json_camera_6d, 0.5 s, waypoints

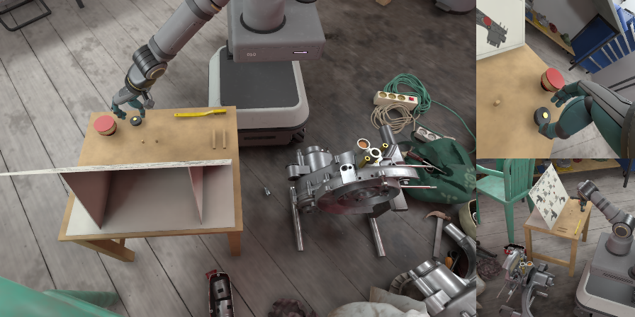R -313 -129 806, 1 48 88, -100 -1 2, 43, tips 13 12 104, 20 67 105, 5 68 105. Base. Camera 1099, -1 -48 -88
{"arm": {"position": [-0.313, -0.129, 0.806], "rotation": [-0.012, 0.877, -0.480, -1.000, -0.005, 0.016], "gripper": 0.043, "thumb": [0.013, 0.012, 0.104], "index": [0.020, 0.067, 0.105], "middle": [0.005, 0.068, 0.105]}, "base": [0.000, 0.000, 0.000]}

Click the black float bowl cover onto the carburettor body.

{"arm": {"position": [-0.312, -0.118, 0.826], "rotation": [-0.012, 0.877, -0.480, -1.000, -0.005, 0.016], "gripper": 0.043, "thumb": [0.013, 0.011, 0.104], "index": [0.020, 0.067, 0.105], "middle": [0.005, 0.068, 0.105]}, "base": [0.000, 0.000, 0.000]}
